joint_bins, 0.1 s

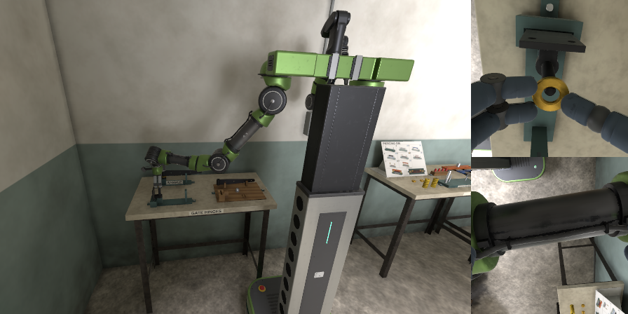R joints -3 77 129 -2 114 1, 271 -205 1545, 0 0 -100, 100 0 0, 126, tips 0 -75 146, 12 74 147, -12 74 147. L joints 73 30 65 41 -81 108, 336 764 959, 6 0 -100, 100 3 6, 17, tips 0 17 128, 12 -18 130, -12 -16 131. Torso joints 747. Base. Camera -857 557 1584, 92 -18 -35, -18 -98 5

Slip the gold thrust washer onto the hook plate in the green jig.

128 128 128 128 128 128 255 128 128 128 128 128 128 128 128 128 128 128 124 128 131 125 5 128 128 128 128 128 128 128 128 128 128 128 128 128
